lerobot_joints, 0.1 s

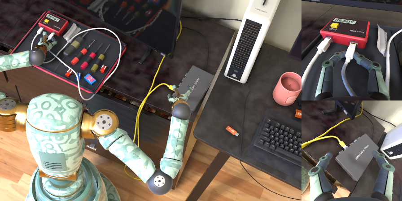R joints 114 135 -84 130 101 -52 49, 280 -420 108, 82 4 -56, 33 -84 42, 70, tips 0 -41 96, 0 40 97. L joints 83 52 -83 121 15 -65 164, 521 127 25, 89 -9 -44, -13 -99 -6, 6, tips 0 6 94, 0 -12 97. Torso joints 185. Camera -696 -319 1714, 50 0 -87, 10 -99 5
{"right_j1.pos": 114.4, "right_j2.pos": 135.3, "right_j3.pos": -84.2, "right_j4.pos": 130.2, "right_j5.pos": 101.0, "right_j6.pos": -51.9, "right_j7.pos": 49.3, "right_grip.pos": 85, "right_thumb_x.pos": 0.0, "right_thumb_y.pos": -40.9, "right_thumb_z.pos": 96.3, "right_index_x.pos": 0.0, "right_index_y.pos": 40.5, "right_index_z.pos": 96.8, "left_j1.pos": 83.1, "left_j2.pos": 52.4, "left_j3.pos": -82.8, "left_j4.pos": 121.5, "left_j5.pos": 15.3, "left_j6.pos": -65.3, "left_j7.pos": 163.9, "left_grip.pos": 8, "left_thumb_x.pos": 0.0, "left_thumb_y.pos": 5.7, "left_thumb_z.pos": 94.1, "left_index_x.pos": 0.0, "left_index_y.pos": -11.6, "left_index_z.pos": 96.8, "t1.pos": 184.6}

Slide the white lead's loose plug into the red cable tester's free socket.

{"right_j1.pos": 114.4, "right_j2.pos": 135.2, "right_j3.pos": -84.1, "right_j4.pos": 130.1, "right_j5.pos": 101.1, "right_j6.pos": -52.0, "right_j7.pos": 49.4, "right_grip.pos": 85, "right_thumb_x.pos": 0.0, "right_thumb_y.pos": -40.6, "right_thumb_z.pos": 96.0, "right_index_x.pos": 0.0, "right_index_y.pos": 40.2, "right_index_z.pos": 96.3, "left_j1.pos": 82.5, "left_j2.pos": 51.9, "left_j3.pos": -81.9, "left_j4.pos": 121.0, "left_j5.pos": 15.3, "left_j6.pos": -65.4, "left_j7.pos": 163.2, "left_grip.pos": 0, "left_thumb_x.pos": 0.0, "left_thumb_y.pos": -21.4, "left_thumb_z.pos": 71.1, "left_index_x.pos": 0.0, "left_index_y.pos": 28.3, "left_index_z.pos": 50.8, "t1.pos": 184.4}
